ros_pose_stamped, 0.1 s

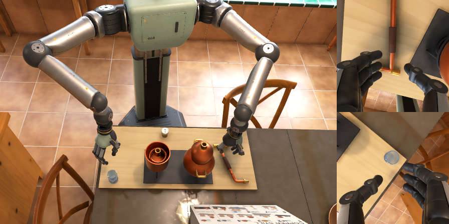R 541 -337 961, 32 -6 -94, 46 -86 22, 38, tips 0 -29 145, 23 27 146, 0 27 146, -23 27 147. L 595 235 886, 2 0 -100, 3 -100 0, 41, tips 0 31 145, 23 -28 146, 0 -28 146, -23 -28 147. Base. Camera 1147 -277 2164, -54 18 -82, 24 97 5
right_pose: {position: {x: 0.5407, y: -0.3374, z: 0.9605}, orientation: {x: 0.953, y: 0.254, z: 0.150, w: 0.073}}
right_gripper: {position: 0.0382}
right_thumb: {thumb_x: 0.0000, thumb_y: -0.0286, thumb_z: 0.1451}
right_index: {index_x: 0.0230, index_y: 0.0269, index_z: 0.1464}
right_middle: {middle_x: 0.0000, middle_y: 0.0273, middle_z: 0.1464}
right_ring: {ring_x: -0.0230, ring_y: 0.0267, ring_z: 0.1468}
left_pose: {position: {x: 0.5947, y: 0.2354, z: 0.8860}, orientation: {x: 1.000, y: 0.014, z: 0.009, w: 0.001}}
left_gripper: {position: 0.0413}
left_thumb: {thumb_x: 0.0000, thumb_y: 0.0306, thumb_z: 0.1447}
left_index: {index_x: 0.0230, index_y: -0.0283, index_z: 0.1464}
left_middle: {middle_x: 0.0000, middle_y: -0.0284, middle_z: 0.1462}
left_ring: {ring_x: -0.0230, ring_y: -0.0284, ring_z: 0.1467}
base: {forward: 0.0000, left: 0.0000, turn_left: 0.000}

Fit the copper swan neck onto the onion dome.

right_pose: {position: {x: 0.5407, y: -0.3376, z: 0.9604}, orientation: {x: 0.953, y: 0.253, z: 0.150, w: 0.073}}
right_gripper: {position: 0.0383}
right_thumb: {thumb_x: 0.0000, thumb_y: -0.0287, thumb_z: 0.1450}
right_index: {index_x: 0.0230, index_y: 0.0266, index_z: 0.1464}
right_middle: {middle_x: 0.0000, middle_y: 0.0275, middle_z: 0.1465}
right_ring: {ring_x: -0.0230, ring_y: 0.0275, ring_z: 0.1468}
left_pose: {position: {x: 0.6077, y: 0.2386, z: 0.8646}, orientation: {x: 1.000, y: 0.028, z: 0.003, w: -0.002}}
left_gripper: {position: 0.0415}
left_thumb: {thumb_x: 0.0000, thumb_y: 0.0302, thumb_z: 0.1448}
left_index: {index_x: 0.0230, index_y: -0.0286, index_z: 0.1465}
left_middle: {middle_x: 0.0000, middle_y: -0.0288, middle_z: 0.1463}
left_ring: {ring_x: -0.0230, ring_y: -0.0288, ring_z: 0.1468}
base: {forward: 0.0001, left: 0.0001, turn_left: 0.000}
